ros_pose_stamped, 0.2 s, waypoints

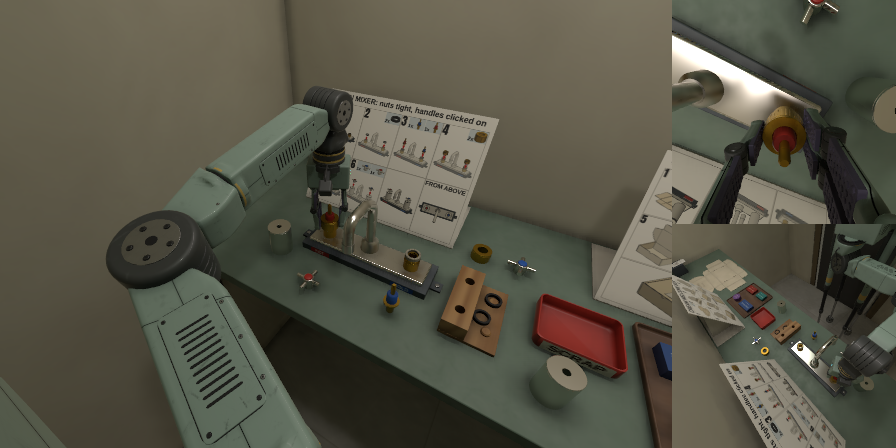R 700 345 79, 0 0 -100, -45 89 0, 39. Base. Head 31 40. Camera 229 44 523, 66 40 -64, 52 -86 0
pose: {position: {x: 0.6998, y: 0.3447, z: 0.0793}, orientation: {x: 0.230, y: -0.973, z: 0.002, w: 0.001}}
gripper: {position: 0.0395}
base: {forward: 0.0000, left: 0.0000, turn_left: 0.000}
head: {pan: 0.544, tilt: 0.691}

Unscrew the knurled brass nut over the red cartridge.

pose: {position: {x: 0.6998, y: 0.3445, z: 0.0795}, orientation: {x: 0.230, y: -0.973, z: 0.001, w: 0.001}}
gripper: {position: 0.0250}
base: {forward: 0.0001, left: 0.0001, turn_left: 0.000}
